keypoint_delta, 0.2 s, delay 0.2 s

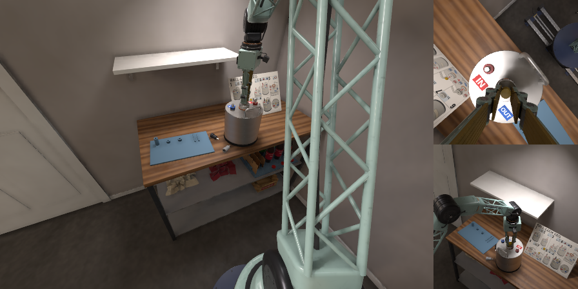R 155 393 837, 0 100 0, -43 0 -90, 25. Camera 658, 0 66 75, 100 0 0

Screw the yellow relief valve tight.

R500500500517500478484500522
